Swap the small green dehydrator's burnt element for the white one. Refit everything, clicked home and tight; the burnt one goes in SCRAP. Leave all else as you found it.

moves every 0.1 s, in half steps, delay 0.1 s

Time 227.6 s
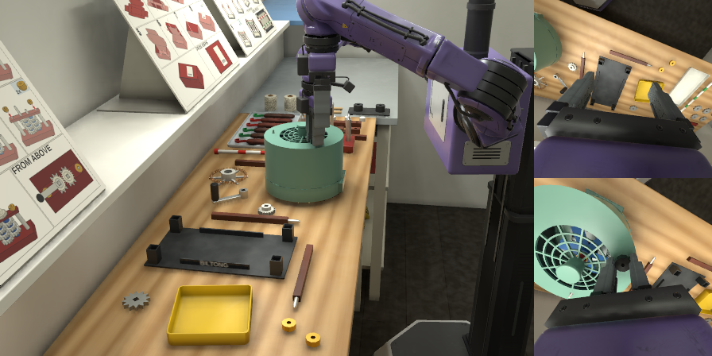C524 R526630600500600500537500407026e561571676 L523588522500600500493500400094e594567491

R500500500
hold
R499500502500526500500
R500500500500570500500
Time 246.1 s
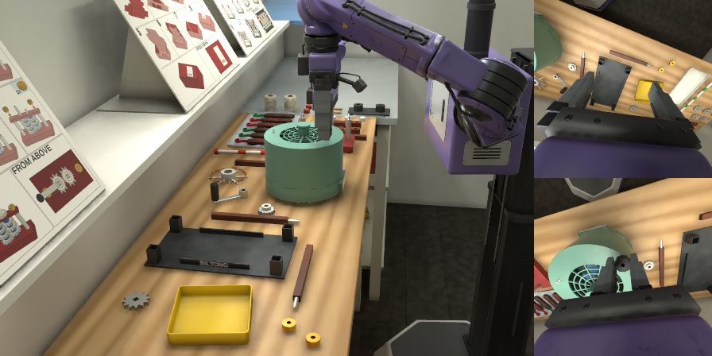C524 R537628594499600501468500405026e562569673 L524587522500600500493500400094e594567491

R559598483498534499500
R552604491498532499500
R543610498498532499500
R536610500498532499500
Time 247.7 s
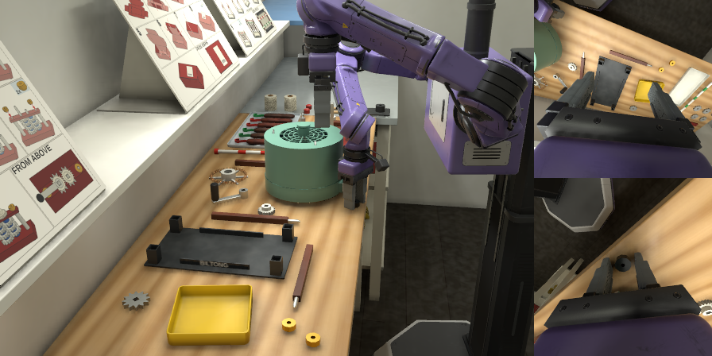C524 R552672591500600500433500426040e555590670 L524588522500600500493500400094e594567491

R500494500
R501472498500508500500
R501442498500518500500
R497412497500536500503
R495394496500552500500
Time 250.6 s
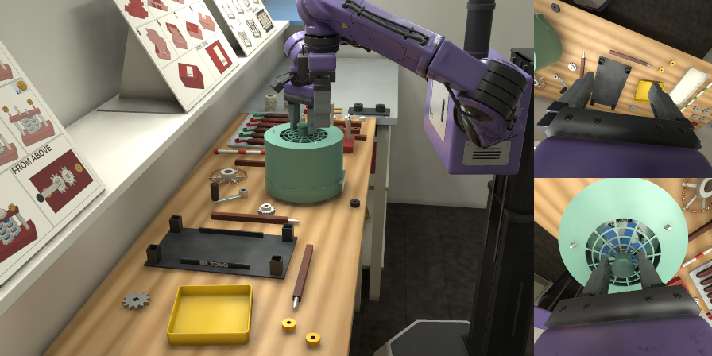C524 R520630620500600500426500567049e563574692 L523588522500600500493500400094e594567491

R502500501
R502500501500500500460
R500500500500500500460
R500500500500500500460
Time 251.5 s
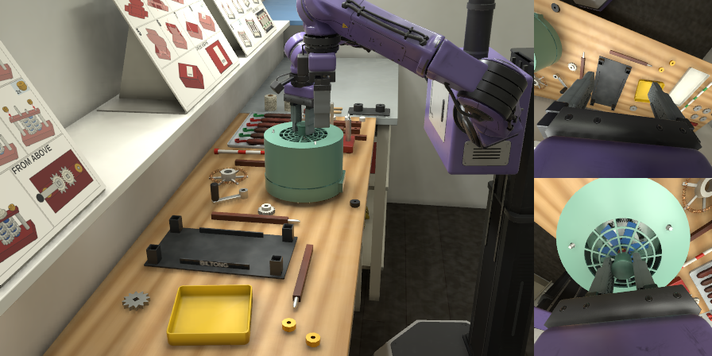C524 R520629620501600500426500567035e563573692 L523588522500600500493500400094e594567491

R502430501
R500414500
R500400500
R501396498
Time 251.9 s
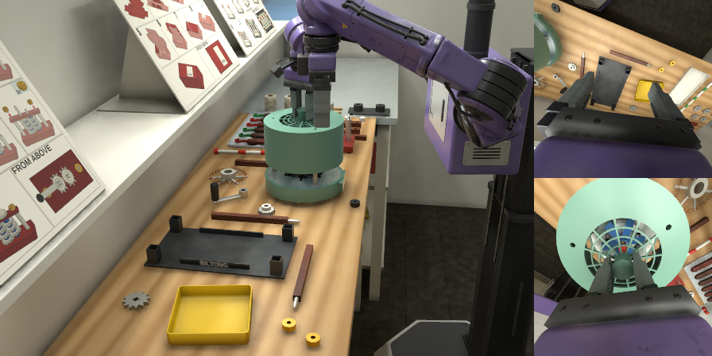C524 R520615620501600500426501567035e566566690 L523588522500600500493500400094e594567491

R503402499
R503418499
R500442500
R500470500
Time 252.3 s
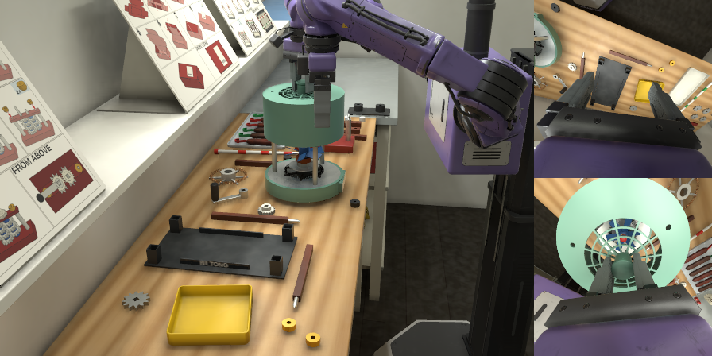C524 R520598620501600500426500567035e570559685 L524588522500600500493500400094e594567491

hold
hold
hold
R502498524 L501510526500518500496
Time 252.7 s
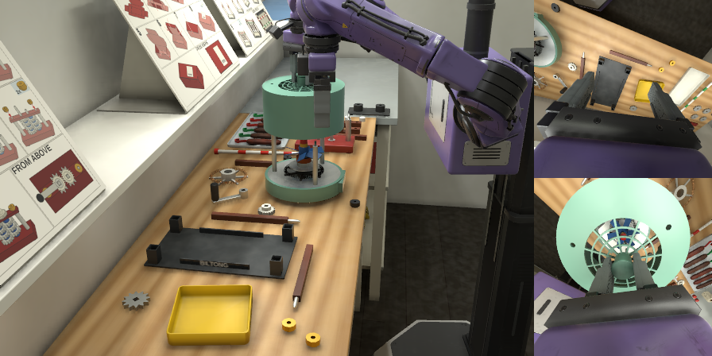C524 R520596620500600500426500567035e570558685 L523588522500600500493500400094e594567491

R506496551 L500520555500536500489
R508496581 L497530586500554500500
R509496601 L498536603500564500494
R510498610 L497540611500570500500
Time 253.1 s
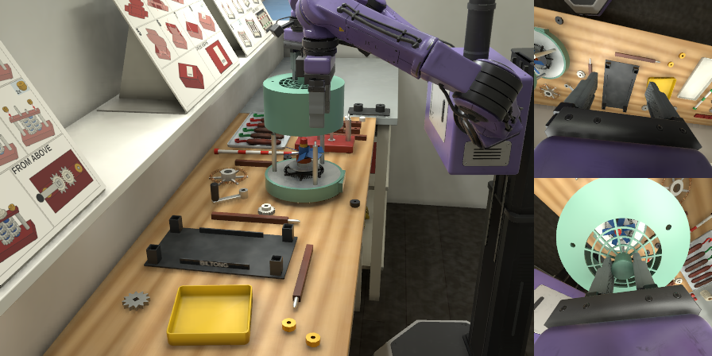C524 R521596630500600500426500567035e574558696 L523592533500600500469500405077e589567493

R512498612 L497540611502572501493
R513498613 L498542609502574501500
R513496613 L498542609502574501494
R513498615 L497542611502574501500
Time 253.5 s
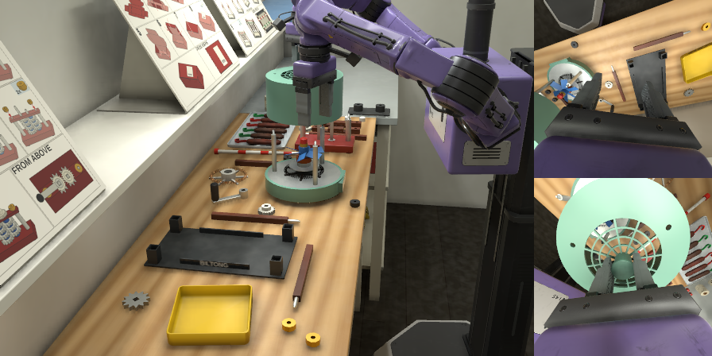C524 R523596652500600500426500567035e582560712 L522600554500600499428500430064e581566500

R513498615 L498540614502572501493
R513498615 L496542613502572501500
R511496614 L497542611502572501494
R512498612 L497542611502574501500
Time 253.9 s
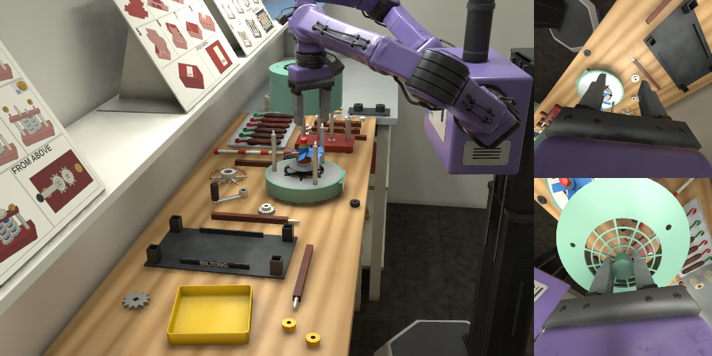C524 R526596673500600499426500567035e592562723 L522608575500600499404500472051e570565511

R512498612 L497542611502574501493
R512498612 L497542611502574501500
R511498608 L497542611502574501494
R511498591 L495542611502572501500
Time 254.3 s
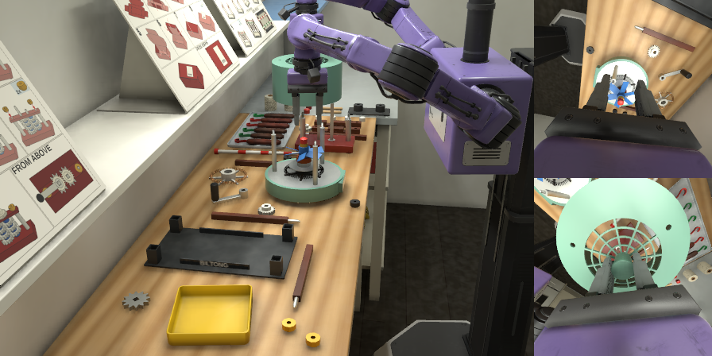C524 R528596695500600499425501567035e601566730 L521616596501600499402501520038e561566526

R507496570 L496540609502570501495
R505496540502500501500 L497536594501562503500
L497528575501552503500
L497518544502532501500
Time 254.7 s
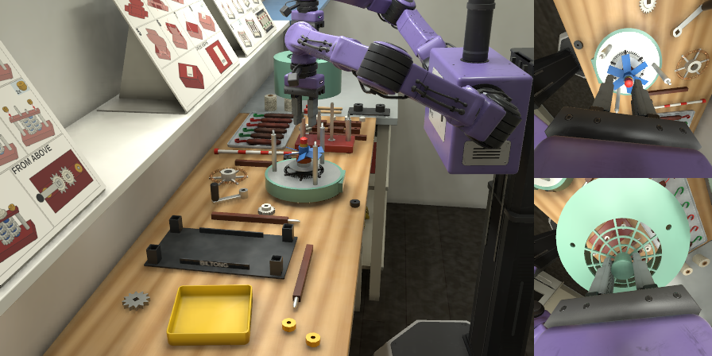C524 R529596707500600500426500567035e605567733 L521624616501600499420501560033e555568541

L498506516
hold
R501496498 L500498500501500503500
hold
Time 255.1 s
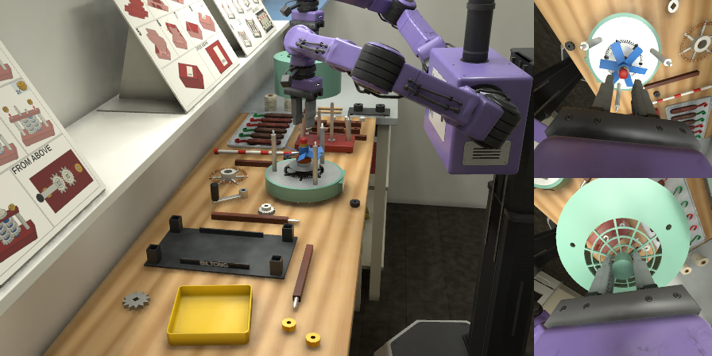C524 R529596707500600500426500567035e605567733 L520625620501600500426501567033e554569543

hold
L500522500
L501544498
L501560498
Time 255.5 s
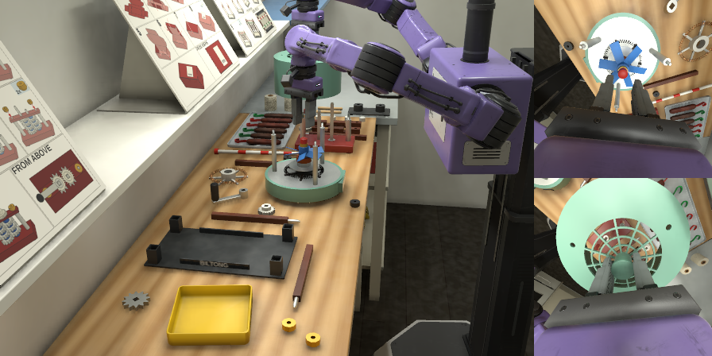C524 R529596707500600500426500567035e605567733 L520627620500600500426500568033e554571543

L501558498
L500540500
L500518500
hold
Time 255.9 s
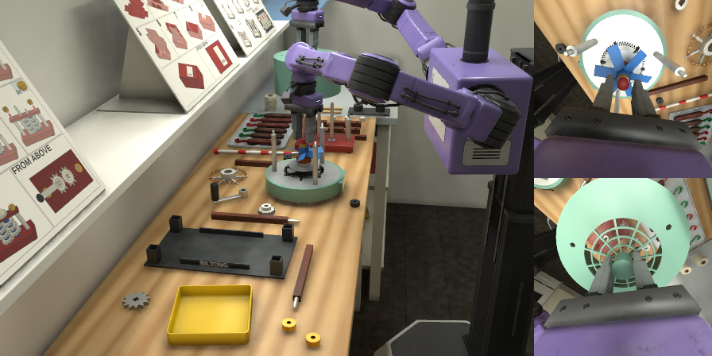C524 R529596707500600500426500567035e605567733 L520637620500600500426500567033e552574543

L503500499
L503500499500500500467
hold
hold
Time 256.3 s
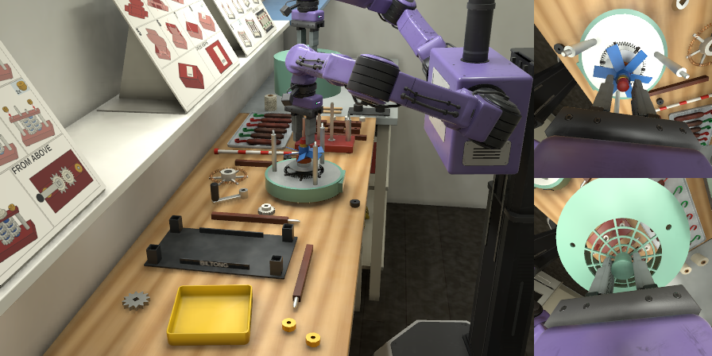C524 R529596707500600500426500567035e605567733 L520637620500600500426500567019e552574543

hold
L500498500
L500492500
L500482500
L500474500
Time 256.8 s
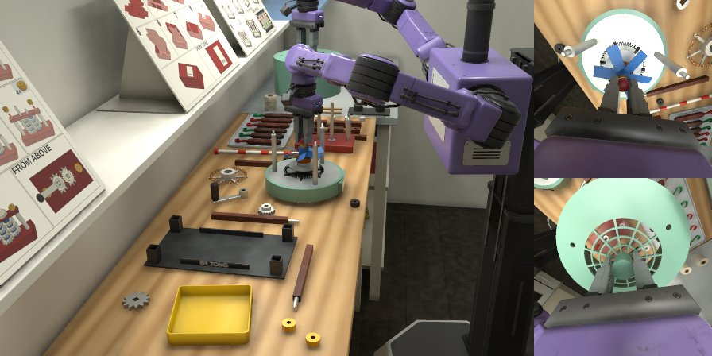C524 R529596707500600500426500567035e605567733 L520636620500600500426500567019e552574543

L501476498
L501486498
hold
hold
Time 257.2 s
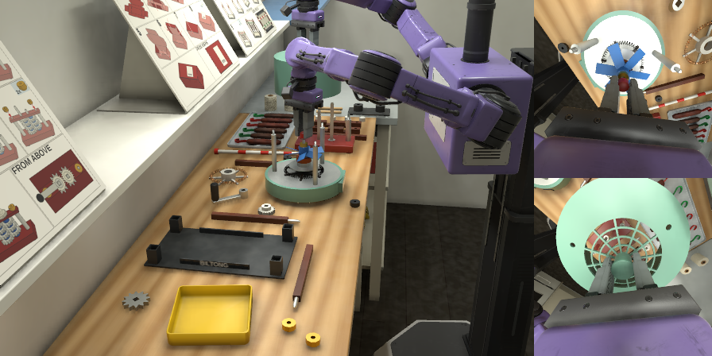C524 R529596707500600500426500567035e605567733 L520633620500600500426500567019e553572543

hold
hold
L520488503
L544480507
L573494511
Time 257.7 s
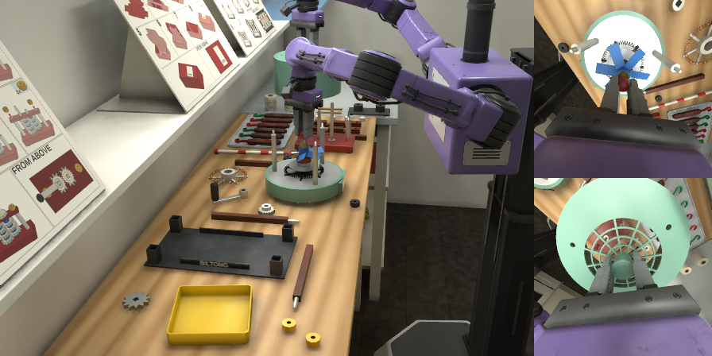C524 R529596707500600500426500567035e605567733 L522632621500600500426500567019e553571542

L591522513
L599550514
L597564513
L591574513
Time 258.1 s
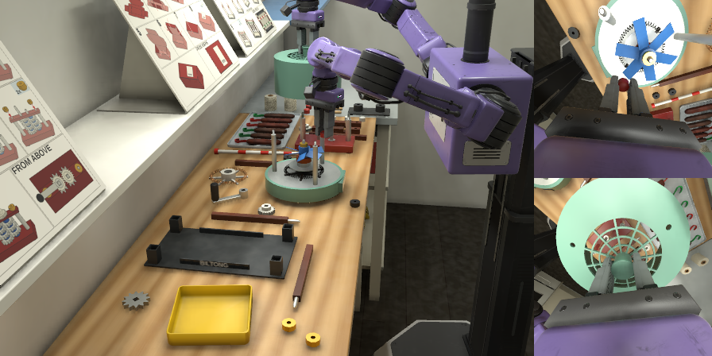C524 R529596707500600500426500567035e605567733 L539637623499600500426500567019e553573541

L585580513
L574588511
L561594507
L537596502503498499500
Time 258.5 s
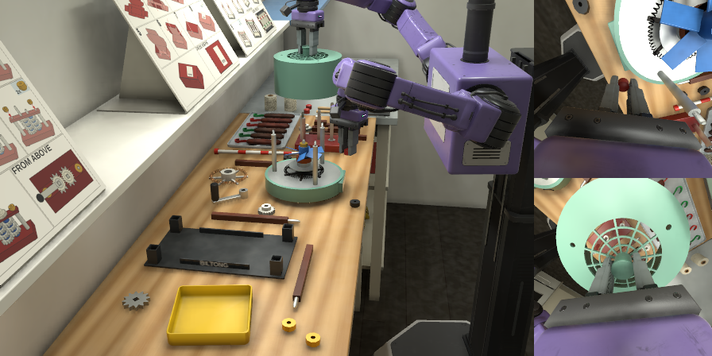C524 R529596707500600500426500567035e605567733 L555653625500600499426500567019e550580544

L515592499
L503576497
L501554498
L501528498
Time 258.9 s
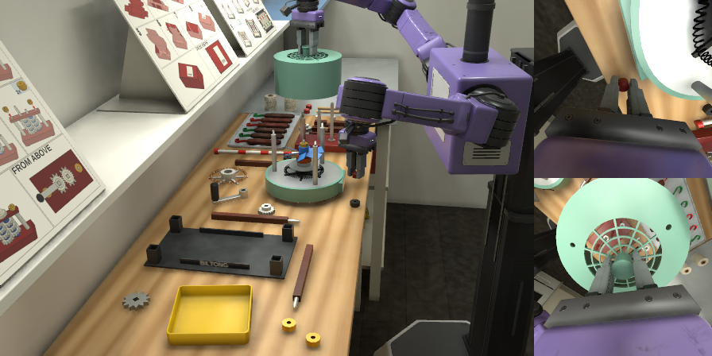C524 R529596707500600500426500567035e605567733 L558669625500600500426500567019e548588546

hold
hold
hold
L500500500
L500500500500500500515
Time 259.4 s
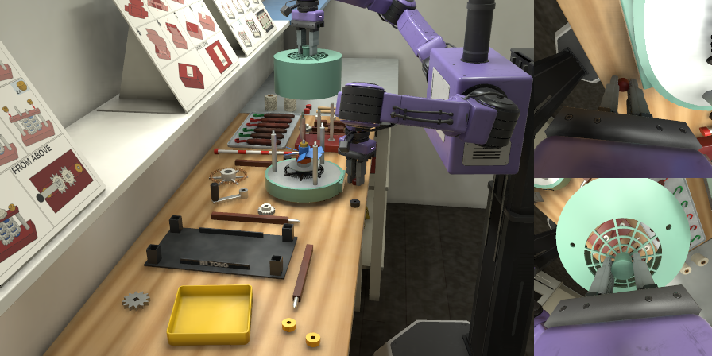C524 R529596707500600500426500567035e605567733 L558672625500600500426500567019e547589546

hold
hold
hold
L502494501
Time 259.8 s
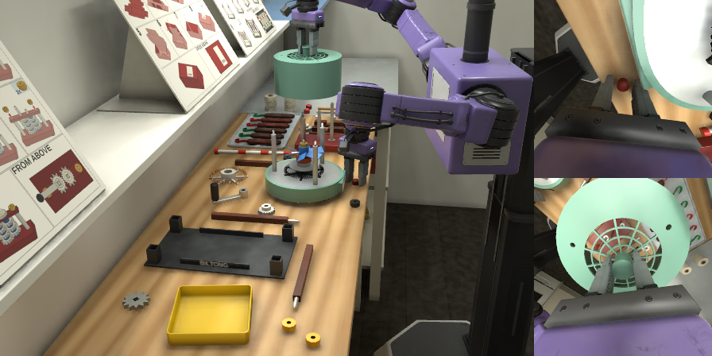C524 R529596707500600500426500567035e605567733 L558672625500600500426500567034e547589546

L501474503
L502448507
L493424513
L486408514
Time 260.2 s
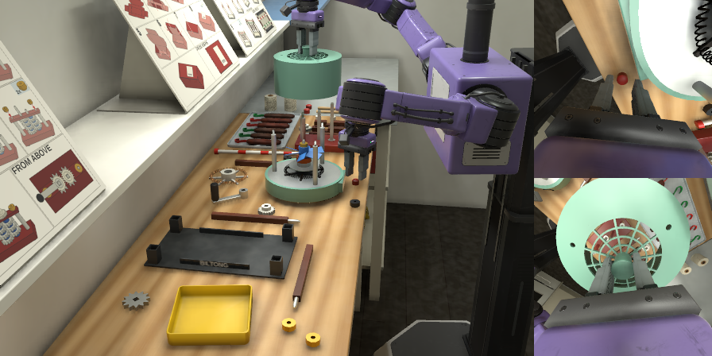C524 R529596707500600500426500567035e605567733 L557663627500600501426500567034e548585546

L468404506
L454404492
L441410481
L434416477
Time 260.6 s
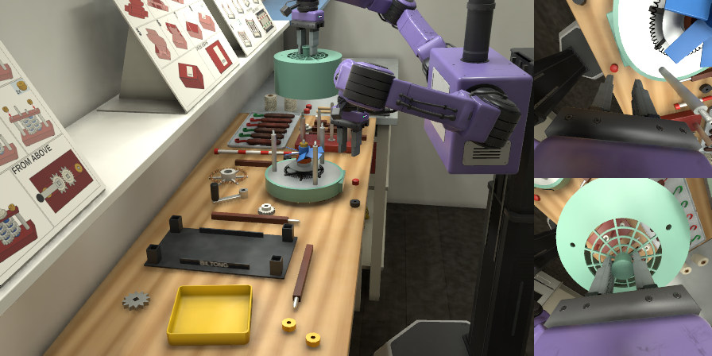C524 R529596707500600500426500567035e605567733 L550645626500600501426500567034e551577543

L424426475
L417432477
L412442480
L410450483
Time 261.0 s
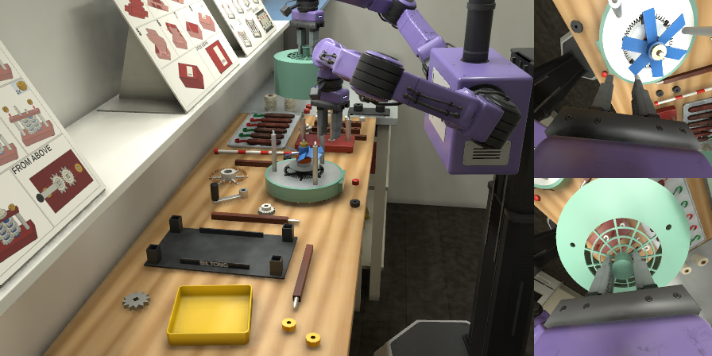C524 R529596707500600500426500567035e605567733 L534632622501600501426500567034e554571540

L418458486
L434466489499502502500
L460480494
hold
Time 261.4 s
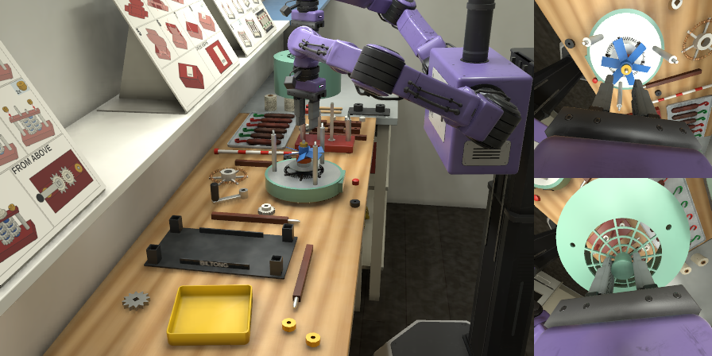C524 R529596707500600500426500567035e605567733 L521625620501600500426500567034e554569543

hold
hold
hold
hold
L501526498
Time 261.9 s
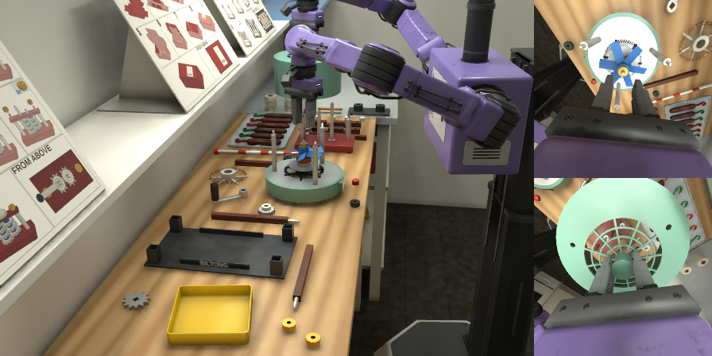C524 R529596707500600500426500567035e605567733 L520625620500600500426500567034e554569543

L501554498
L501574498
L500572500
L500550500
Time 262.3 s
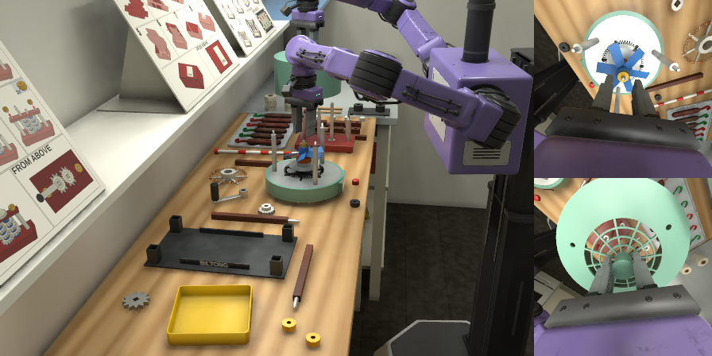C524 R529596707500600500426500567035e605567733 L520635620500600500426500568034e552575542

hold
L501504498
hold
L501500498500500500466
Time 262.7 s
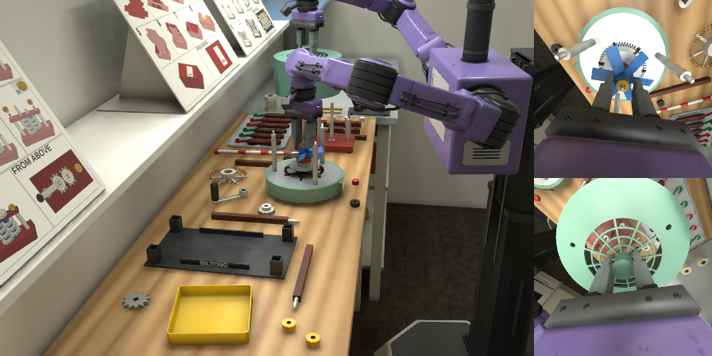C524 R529596707500600500426500567035e605567733 L520640620500600500426500567034e551576542

hold
hold
hold
L500486500
L500462500
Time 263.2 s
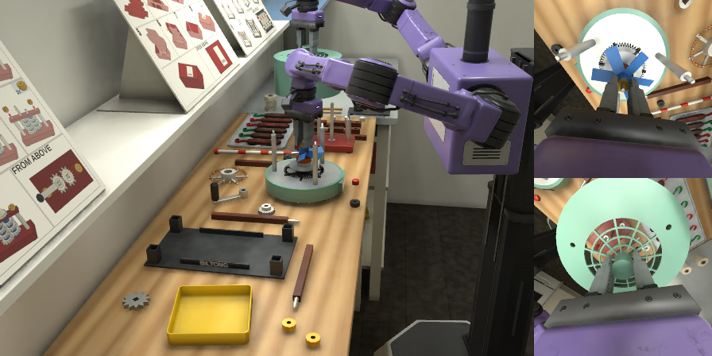C524 R529596707500600500426500567035e605567733 L520640620500600500426500567021e551576542

L502438501
L503426499
L503438499
L501464498
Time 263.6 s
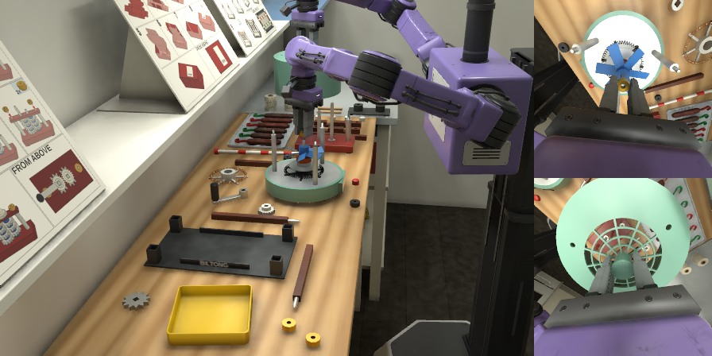C524 R529596707500600500426500567035e605567733 L520628620500600500426500567021e554570543

hold
L500498500
hold
L499502496
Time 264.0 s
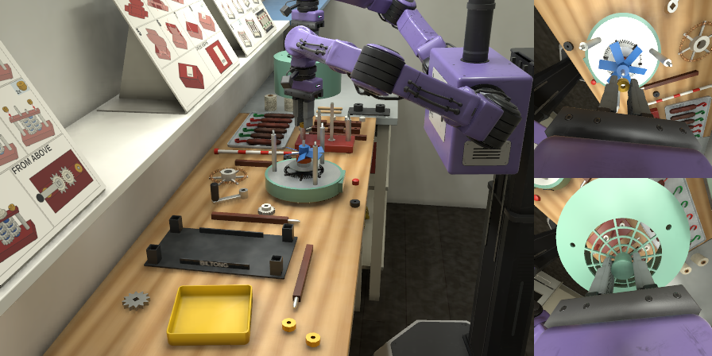C524 R529596707500600500426500567035e605567733 L520626620500600500426500567021e554570543

L493512476500502500500
L485524452500506500500
L476538428500510500500
L471550414500512500500
